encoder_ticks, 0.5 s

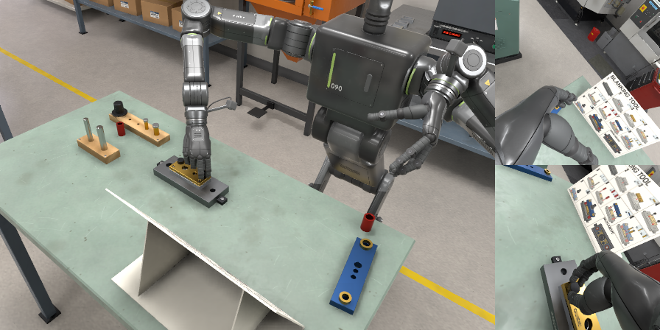R joints 106 64 -125 111 88 -31 2, 443 -242 68, 0 0 -100, 71 70 0, 13, tips 15 33 124, 24 61 125, 6 62 125, -10 42 56, -22 42 51. L joints 69 59 -25 138 68 -103 144, 404 215 370, 57 -68 -47, -55 -73 40, 96, tips 15 12 123, 21 -106 124, 4 -106 125, -13 -107 122, -28 -104 102. Torso joints 346. Base. Camera 1087 369 816, -63 -45 -63, -61 79 5
3257,2778,621,3315,3045,1698,2068,13,15,33,124,24,61,125,6,62,125,-10,42,56,-22,42,51,2829,2720,1765,3621,2827,876,3691,96,15,12,123,21,-106,124,4,-106,125,-13,-107,122,-28,-104,102,346,0,0,2048

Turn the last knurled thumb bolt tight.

3188,2757,701,3435,2571,1447,2855,0,17,46,120,23,53,122,6,55,122,-11,43,56,-21,42,51,2830,2719,1764,3621,2827,876,3691,96,15,12,123,21,-106,124,4,-106,125,-13,-107,122,-28,-104,102,346,0,0,2048
